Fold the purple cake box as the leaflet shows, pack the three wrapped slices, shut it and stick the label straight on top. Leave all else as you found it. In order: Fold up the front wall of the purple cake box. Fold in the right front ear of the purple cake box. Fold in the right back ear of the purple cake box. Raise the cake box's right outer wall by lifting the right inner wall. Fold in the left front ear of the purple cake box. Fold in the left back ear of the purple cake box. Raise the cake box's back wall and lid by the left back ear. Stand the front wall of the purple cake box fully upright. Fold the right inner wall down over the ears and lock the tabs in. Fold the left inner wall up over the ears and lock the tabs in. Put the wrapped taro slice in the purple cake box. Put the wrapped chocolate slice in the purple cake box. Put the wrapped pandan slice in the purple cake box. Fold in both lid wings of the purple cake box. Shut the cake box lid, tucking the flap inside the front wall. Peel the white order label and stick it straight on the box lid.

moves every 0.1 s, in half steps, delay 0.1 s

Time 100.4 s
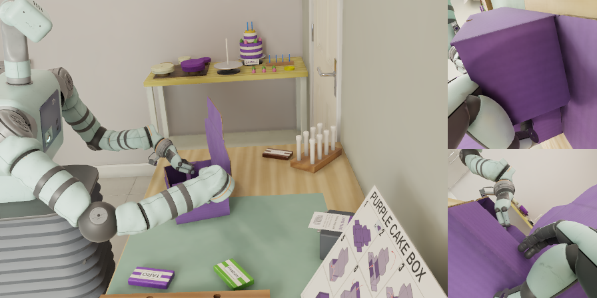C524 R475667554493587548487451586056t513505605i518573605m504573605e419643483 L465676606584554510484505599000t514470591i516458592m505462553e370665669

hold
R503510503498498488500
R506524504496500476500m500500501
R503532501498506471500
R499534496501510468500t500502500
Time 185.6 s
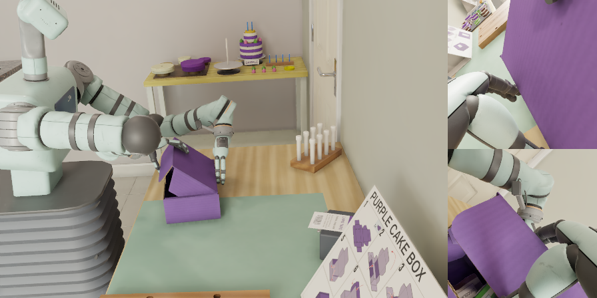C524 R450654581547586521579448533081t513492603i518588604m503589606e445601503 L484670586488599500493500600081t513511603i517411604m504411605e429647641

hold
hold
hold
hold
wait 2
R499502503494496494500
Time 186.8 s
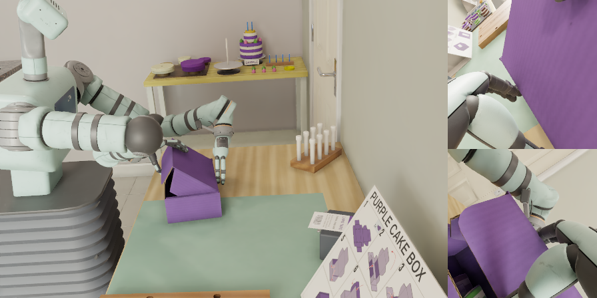C524 R451655582560578515566440546081t516491603i516585605m503589606e446603507 L484670586488599500493500600081t513511603i518413605m504411605e429647641

R503512509478486480500i503489502e504484530 Li502495498
R505512509476486487500t492506501i503490502e504474530
R507512508477488502500t492506500e505452526 Li502494498
R506510506480490515500t492506500i503492501e502436523 Li502494498
R506506504485494518500t495504500i502495501e499444515 Li502494498
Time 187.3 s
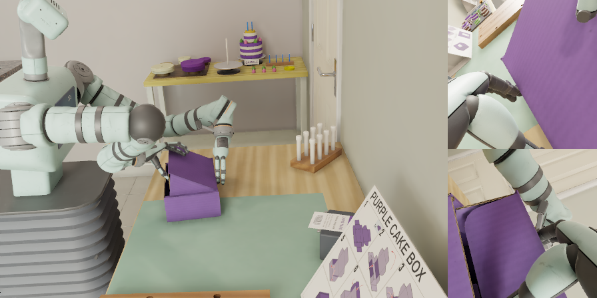C524 R453659584566574509554445563080t512491603i518579607m503589606e447599514 L484670586488599500493500600081t513511603i518412605m504411605e429647641

R503506503490496514500t497504501
hold
Ri501496501
R500500500498500501500t498504500 Li501499500
Rt498503500i501497500 Li501500500
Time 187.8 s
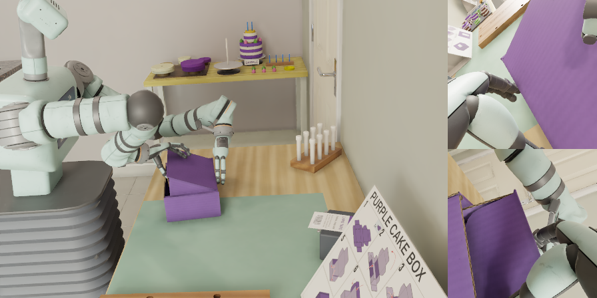C524 R453660585560580506556452568080t511492603i518580607m503589606e447591516 L484670586488599500493500600081t513511603i518408603m504411605e429647641

Ri501497500
Rt498502500i501498500 Li501501500
Rt499502500i500498500
hold
Li501501501
Rt499502500
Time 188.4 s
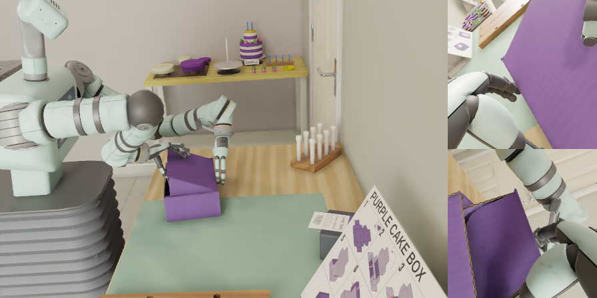C524 R453660585560580506557453568080t512493603i518581606m503589606e447591517 L484670586488599500493500600081t513511603i518410603m504411605e429647641

Ri500497501
hold
Rt499501500
Li501502500
Rt500501500 Li501502501
Ri500497500
hold
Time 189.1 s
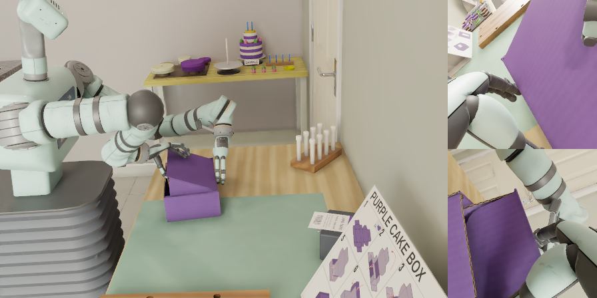C524 R453660585560580506556453568080t513492603i518581606m503589606e447591517 L484670586488599500493500600081t513511603i518411604m504411605e429647641

hold
R501502504497498510500
R501504508494498519500i500496501
R502506512490498527500i500495501e494454513
R502506512487498530500e491448518 Li501500500
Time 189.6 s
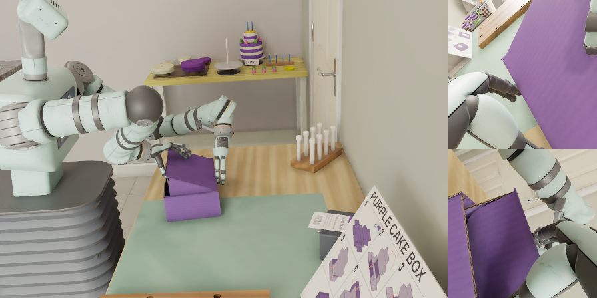C524 R453661585554584504559458569081t514492603i517581606m503589606e446588517 L484670586488599500493500600081t513511603i518412605m504411605e429647641

R499502509488500532500e491452510
R498502505487502534500t497502500e489454510
R497500503486502532500t496503500i502495501 Li501499499
R496502501486500532500t495503500
R497508503488500532500t493504500 Li502498499
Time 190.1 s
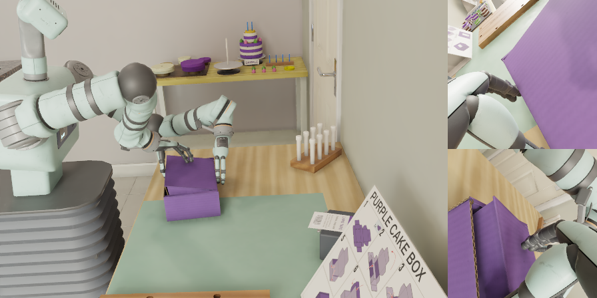C524 R453662587528596493568485571081t517491602i515581606m503589606e444575520 L484670586488599500493500600081t513511603i517413605m504411605e429647641

R499512503489500529500t492504501i503493502 Li502497499
R498512501490498525500t492504501i504493502 Li502496498
R496502501493498517500t499499501 L499494503
R496482499t502496500 L505472513500496500500i499497499
R496460499t503496500i502498500 L510452524500492500500i499498499
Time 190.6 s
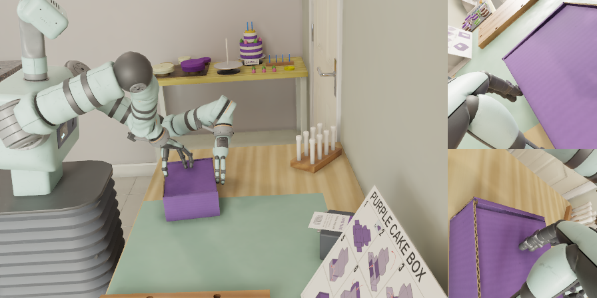C524 R452664587505599485570507572078t510494603i517579607m503589606e442569522 L484670586488599500493500600081t513511603i519413605m504411605e429647641

R496454501i500508498 L510452524500492500500
R497462499i499512497e483462500 L508460518500492500500
R497478499i499512497e490478501 L503478509
R497490499
L500496500
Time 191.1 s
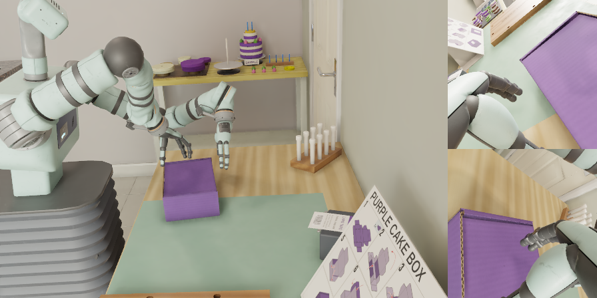C524 R452655587504599484569508572081t512490603i518586605m503589606e438560521 L487660591488599499487500599081t513511603i518411604m504411605e431643646

hold
hold
hold
hold
hold
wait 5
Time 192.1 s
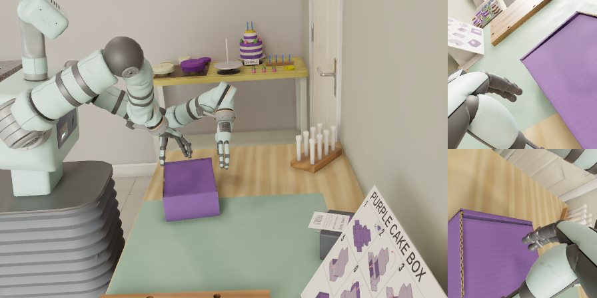C524 R452655587504599484569509572081t512490603i518589604m503589606e438560521 L487660592488599499487500599081t513511603i518411604m504411605e432643646

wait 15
Re506512492
Re519540468
R497498499e530576447
R497498499e530598445
Re523602445
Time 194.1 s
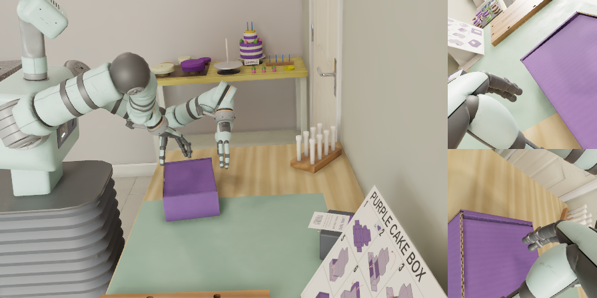C524 R451655587504599484569509572081t512490603i518589604m503589606e442569515 L487660592488599499487500599081t513511603i518411604m504411605e432643646

Re516608454
Re508612463
Re501616472
Re492618484
Re485620493
